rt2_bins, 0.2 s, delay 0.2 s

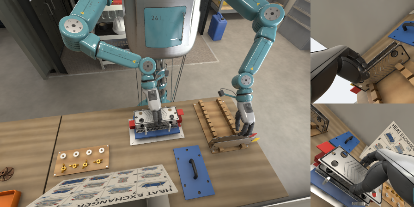R 485 -100 131, 1 3 -100, 100 2 1, 71, tips 15 4 125, 24 90 125, 7 90 125. L 606 265 99, 26 0 -97, -97 -1 -26, 13, tips 15 -33 124, 23 -61 125, 6 -60 126. Base. Camera 885 -176 733, -61 11 -79, 16 99 2

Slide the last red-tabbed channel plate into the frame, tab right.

0 128 128 116 128 128 128 106 128 128 128 128 128 128 128 128 128 128 128 123 128 140 128 232 128 126 128 128 129 129 128 128 128 128 128 128
